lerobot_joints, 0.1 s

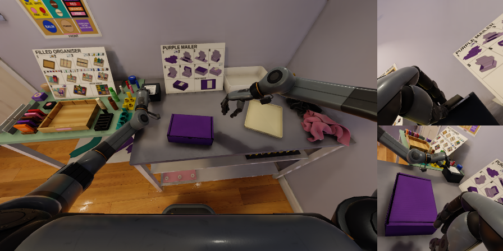R joints 66 85 -80 100 -51 44 139, 523 -187 161, -13 11 -98, 59 80 1, 18, tips 17 30 123, 25 64 125, 6 64 124, -14 64 121. L joints 26 35 -35 63 -92 -33 140, 754 252 86, 86 9 -50, -50 -4 -87, 0, tips 16 -41 123, 24 -54 124, 6 -54 125, -13 -53 121. Torso joints 603. Base. Head 0 53. Camera 125 0 590, 61 0 -80, 0 -100 0
{"right_j1.pos": 66.4, "right_j2.pos": 84.9, "right_j3.pos": -80.3, "right_j4.pos": 99.6, "right_j5.pos": -51.5, "right_j6.pos": 43.8, "right_j7.pos": 138.7, "right_grip.pos": 18, "right_thumb_x.pos": 16.8, "right_thumb_y.pos": 29.8, "right_thumb_z.pos": 123.5, "right_index_x.pos": 25.0, "right_index_y.pos": 63.8, "right_index_z.pos": 124.5, "right_middle_x.pos": 5.6, "right_middle_y.pos": 64.3, "right_middle_z.pos": 124.3, "right_ring_x.pos": -14.1, "right_ring_y.pos": 63.8, "right_ring_z.pos": 121.0, "left_j1.pos": 25.7, "left_j2.pos": 34.8, "left_j3.pos": -34.6, "left_j4.pos": 62.5, "left_j5.pos": -92.4, "left_j6.pos": -32.7, "left_j7.pos": 139.7, "left_grip.pos": 0, "left_thumb_x.pos": 16.5, "left_thumb_y.pos": -41.4, "left_thumb_z.pos": 123.5, "left_index_x.pos": 24.2, "left_index_y.pos": -54.3, "left_index_z.pos": 124.1, "left_middle_x.pos": 5.6, "left_middle_y.pos": -54.4, "left_middle_z.pos": 124.7, "left_ring_x.pos": -13.1, "left_ring_y.pos": -53.1, "left_ring_z.pos": 121.5, "t1.pos": 603.0, "forward.pos": 0.0, "left.pos": 0.0, "turn_left.pos": 0.0, "pan.pos": 0.0, "tilt.pos": 52.7}

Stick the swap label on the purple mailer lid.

{"right_j1.pos": 66.4, "right_j2.pos": 84.8, "right_j3.pos": -80.3, "right_j4.pos": 99.6, "right_j5.pos": -51.5, "right_j6.pos": 43.8, "right_j7.pos": 138.7, "right_grip.pos": 19, "right_thumb_x.pos": 16.7, "right_thumb_y.pos": 29.9, "right_thumb_z.pos": 123.5, "right_index_x.pos": 24.7, "right_index_y.pos": 64.0, "right_index_z.pos": 125.0, "right_middle_x.pos": 5.6, "right_middle_y.pos": 64.3, "right_middle_z.pos": 124.3, "right_ring_x.pos": -14.3, "right_ring_y.pos": 64.0, "right_ring_z.pos": 121.1, "left_j1.pos": 25.7, "left_j2.pos": 34.8, "left_j3.pos": -34.6, "left_j4.pos": 62.5, "left_j5.pos": -92.3, "left_j6.pos": -32.7, "left_j7.pos": 139.8, "left_grip.pos": 0, "left_thumb_x.pos": 18.5, "left_thumb_y.pos": -56.4, "left_thumb_z.pos": 117.9, "left_index_x.pos": 23.6, "left_index_y.pos": -47.8, "left_index_z.pos": 121.6, "left_middle_x.pos": 5.6, "left_middle_y.pos": -48.5, "left_middle_z.pos": 121.7, "left_ring_x.pos": -13.1, "left_ring_y.pos": -49.6, "left_ring_z.pos": 120.2, "t1.pos": 603.0, "forward.pos": 0.0, "left.pos": 0.0, "turn_left.pos": 0.0, "pan.pos": 0.0, "tilt.pos": 52.7}
